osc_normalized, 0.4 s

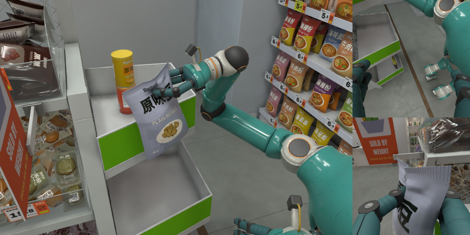R 542 -338 592, 98 7 -20, 6 -100 -4, 0, tips 0 -10 144, 12 7 145, -12 8 145. L 402 29 440, -27 -68 -68, -92 40 -2, 126, tips 0 75 145, 12 -74 147, -12 -74 147. Camera 700 306 963, -26 -78 -57, -95 32 -1

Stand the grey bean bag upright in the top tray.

[0.027, -0.272, 0.437, 0.000, -0.045, 0.061, 1.00, 0.000, 0.000, 0.000, 0.000, 0.000, 0.000, 0.000, 0.000, 0.000, 0.000, 0.000, 0.000, 0.000, 0.000, 0.000, -1.00, 0.000, 0.000, 0.000, 0.000, 0.000, 0.000, 0.000, 0.000, 0.000]
